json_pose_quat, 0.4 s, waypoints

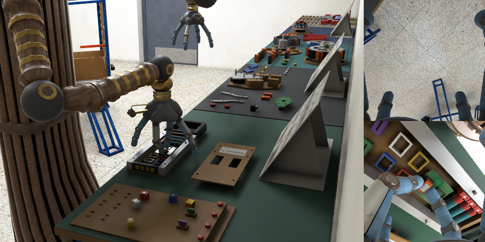R 476 -97 28, 1 1 -100, 3 100 1, 11, tips 0 -16 179, 116 0 177, 0 15 178, -116 0 177. L 250 868 216, 0 0 -100, 0 -100 0, 195, tips 0 110 179, 110 0 179, 0 -110 179, -110 0 179. Base. Camera 1000 -1324 619, -33 88 -35, 94 35 -1
{"right": {"position": [0.476, -0.097, 0.028], "rotation": [0.003, 0.013, 1.000, 0.003], "gripper": 0.011, "thumb": [0.000, -0.016, 0.179], "index": [0.116, 0.000, 0.177], "middle": [0.000, 0.015, 0.178], "ring": [-0.116, 0.000, 0.177]}, "left": {"position": [0.250, 0.868, 0.216], "rotation": [0.000, 1.000, 0.000, -0.001], "gripper": 0.195, "thumb": [0.000, 0.110, 0.179], "index": [0.110, 0.000, 0.179], "middle": [0.000, -0.110, 0.179], "ring": [-0.110, 0.000, 0.179]}, "base": [0.000, 0.000, 0.000]}

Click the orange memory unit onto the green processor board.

{"right": {"rotation": [0.000, 0.012, 1.000, 0.006], "gripper": 0.021, "thumb": [0.000, -0.023, 0.178], "index": [0.129, 0.000, 0.171], "middle": [0.000, 0.022, 0.178], "ring": [-0.128, 0.000, 0.170]}, "left": {"position": [0.249, 0.867, 0.216]}}
